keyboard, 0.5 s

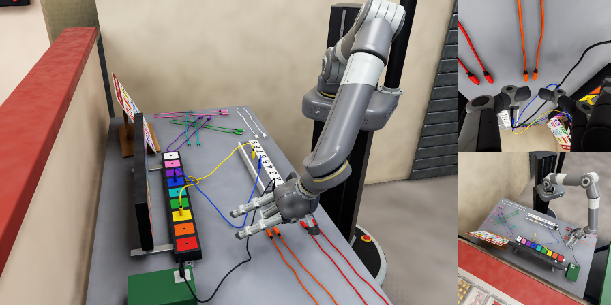R 126 671 823, -31 87 39, -92 -17 -35, 13, tips 0 -19 158, 30 124 157, 0 17 160, -30 124 157. Base. Camera 1535, -1 48 88, 100 1 0

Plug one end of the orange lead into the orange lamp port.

> f23 e1 x11 thumb 0 5 -1 index 0 -1 1 middle 0 -5 -2 ring 0 -2 1
